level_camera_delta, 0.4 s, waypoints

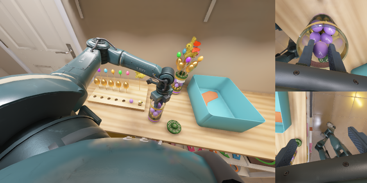R 530 119 -5, 0 100 -1, 15 -1 -99, 110. L 121 441 316, -1 100 0, 84 0 54, 30. Base. Head 37 46. Camera 604, 0 72 70, 100 0 0

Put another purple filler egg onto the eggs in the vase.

R500500500 L499526500500500500515 B500500500
